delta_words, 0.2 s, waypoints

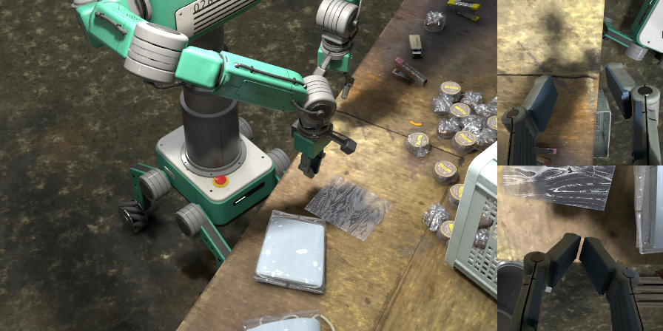R 101 1365 1204, -1 100 1, -64 0 -77, 4. L 163 1336 1428, 0 100 0, -96 0 29, 45. Base. Camera 1464, -2 74 67, 100 3 0

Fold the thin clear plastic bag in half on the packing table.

R right 40 down 12 away 6 ccw 2 close 4 L right 2 down 12 away 17 cw 9 close 5 B500500500
